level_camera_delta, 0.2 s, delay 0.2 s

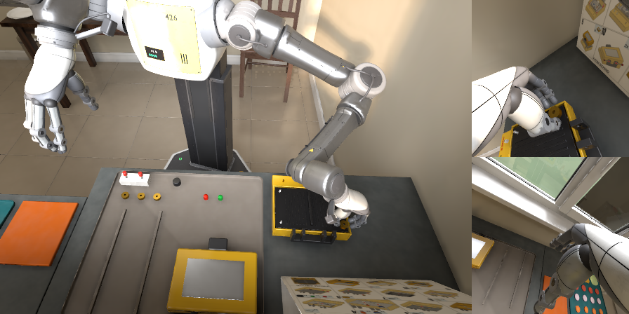R -319 394 412, 0 100 0, -30 0 -95, 104, tips 9 -10 133, 25 112 135, 7 113 135, -11 113 131. L 318 761 378, 0 100 -1, -100 0 -6, 26, tips 15 -29 134, 25 -72 136, 6 -72 135, -11 -44 71. Base. Camera 836, 0 77 64, 100 0 0

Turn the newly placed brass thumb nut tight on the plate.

R500500501500500500500 L499505500502491499491t500499500i500508500m500507500r500500500 B500500500
